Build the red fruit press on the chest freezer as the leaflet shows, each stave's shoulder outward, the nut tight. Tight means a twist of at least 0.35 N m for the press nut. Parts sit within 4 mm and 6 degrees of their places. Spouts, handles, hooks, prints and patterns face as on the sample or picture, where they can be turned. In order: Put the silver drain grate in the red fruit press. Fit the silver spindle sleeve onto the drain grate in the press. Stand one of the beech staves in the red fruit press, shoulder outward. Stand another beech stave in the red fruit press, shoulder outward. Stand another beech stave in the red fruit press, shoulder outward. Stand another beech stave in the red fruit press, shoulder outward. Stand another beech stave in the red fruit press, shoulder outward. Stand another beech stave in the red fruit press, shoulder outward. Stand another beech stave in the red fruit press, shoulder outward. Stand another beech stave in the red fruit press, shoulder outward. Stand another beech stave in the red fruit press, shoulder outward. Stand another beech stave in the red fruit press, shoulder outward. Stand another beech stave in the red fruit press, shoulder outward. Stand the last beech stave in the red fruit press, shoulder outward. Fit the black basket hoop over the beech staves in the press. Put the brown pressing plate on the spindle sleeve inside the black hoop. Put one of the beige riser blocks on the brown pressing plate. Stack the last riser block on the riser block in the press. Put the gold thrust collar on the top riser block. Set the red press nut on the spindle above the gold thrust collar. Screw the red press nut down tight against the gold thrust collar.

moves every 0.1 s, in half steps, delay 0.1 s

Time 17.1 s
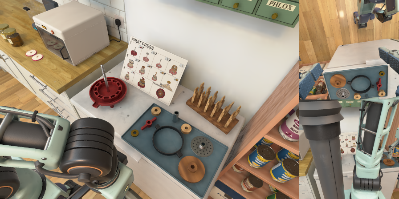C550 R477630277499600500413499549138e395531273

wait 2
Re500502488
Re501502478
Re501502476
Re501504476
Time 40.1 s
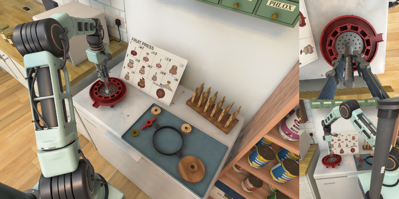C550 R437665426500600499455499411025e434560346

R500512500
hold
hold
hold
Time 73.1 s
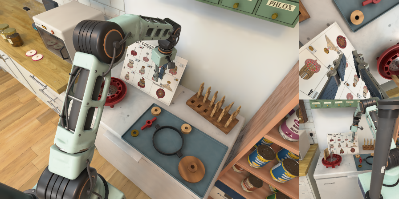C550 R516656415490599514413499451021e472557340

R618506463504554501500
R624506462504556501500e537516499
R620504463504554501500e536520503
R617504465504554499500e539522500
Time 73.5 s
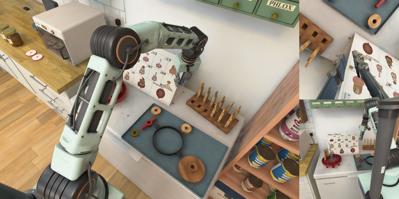C550 R539657408495598519401498485021e479559339

R622506462504556499500e543526499
R620506461504556499500e545530501
R620506463505554497500e545532501
R618504463505554497500e547538499
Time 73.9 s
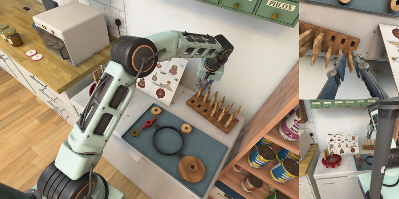C550 R565658399504597522404498527021e489566339

R623504460505556497500e551548500
R613506466505552497500
R600506470503546495500
R577504475503536495500
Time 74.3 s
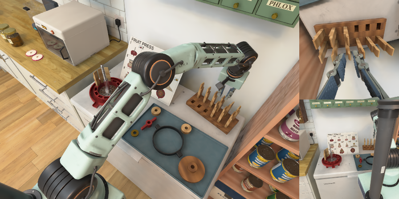C550 R593660390516597520425499566021e503579339

R550500486503524496500
R526500493500512498500
hold
R502500500
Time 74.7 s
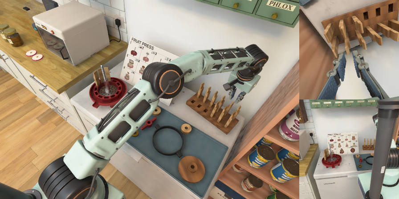C550 R600660388519596518433499575021e507584338

hold
hold
R500512500
R502526500500498500500
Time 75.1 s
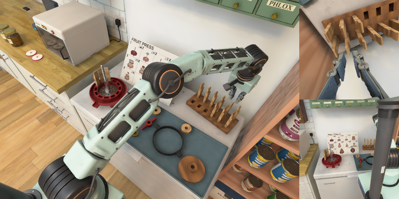C550 R600660388520596518433500574021e507584338

R502536500
R500538500
R498536500
R500530500
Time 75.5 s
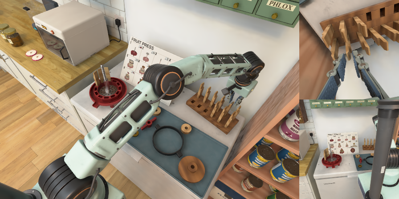C550 R600668388519596518433499574021e508586338

R500516500
hold
hold
R500500500500500500479
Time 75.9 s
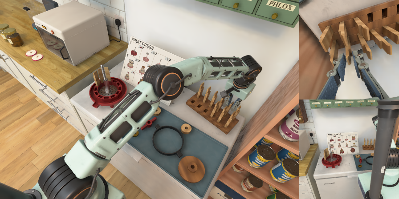C550 R600671388519596519432499574021e508587339

hold
hold
hold
hold
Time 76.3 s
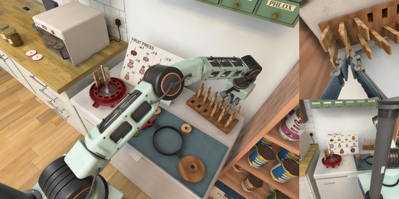C550 R600671388519596519432499574007e508587339

hold
hold
hold
R500486500
R500468500
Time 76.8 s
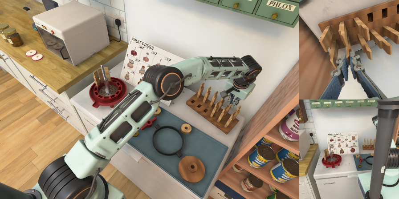C550 R600671388519596518432499574006e508587339

R500444498
R501422496500498500500
R499402487500496500500
R497388475500494500500
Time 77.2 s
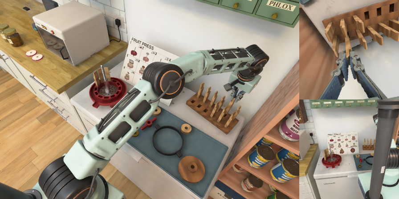C550 R600657387520596519432500573006e508583337

R494392452500492500500
R491404433500490500500e478438467
R483424425500492502500
R471444431500494502500
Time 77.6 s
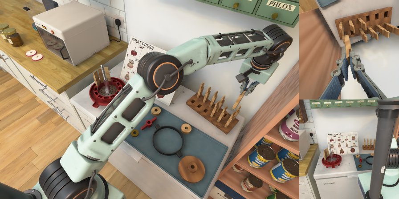C550 R599634376519596521427499569006e504571330

R451466451
R427480477498498500500
R403496505498496500500
R387506524498494502500
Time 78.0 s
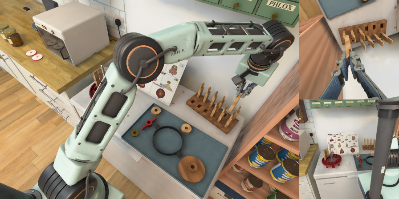C550 R586627367518596522425499567006e492556325

R381510531498492502500
R383512535498490502500
R380514537500488502500e428466481
R380512537500488502500
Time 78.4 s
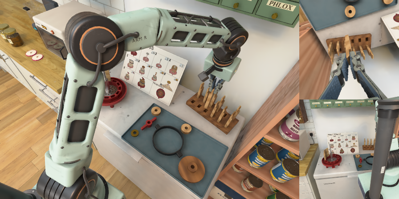C550 R560630374517596522421500561006e474544321

R380512537500488502500
R381512535500488502500
R381514535500488502500
R383512535500488502500
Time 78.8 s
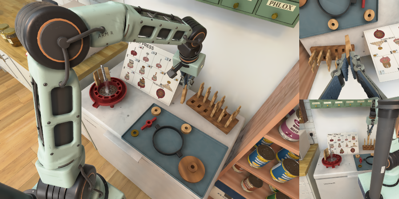C550 R534633383515596523416500554006e460538315

R383512535500488502500
R383512535500488502500
R383512535500490502500
R384512535500490502500
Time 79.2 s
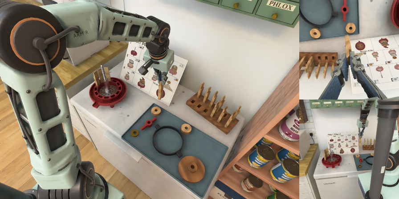C550 R508635391513596524411500546006e452535308

R383512535500488500500
R383512535500488500500
R381512535500488502500
R383512535500488502500e467506510
